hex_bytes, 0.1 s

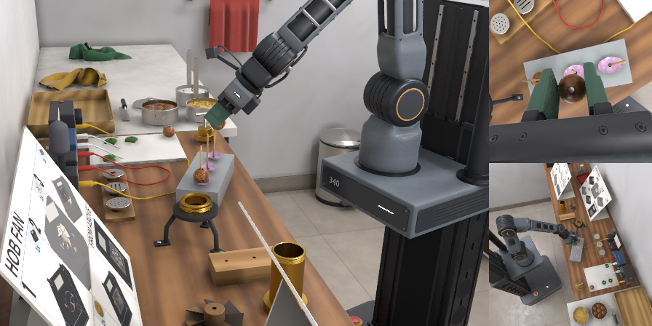R -50 401 1228, -64 76 12, 20 1 98, 31. Base. Camera 576, 1 38 92, 100 -3 0

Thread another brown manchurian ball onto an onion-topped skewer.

84680786B800800800B07800800800
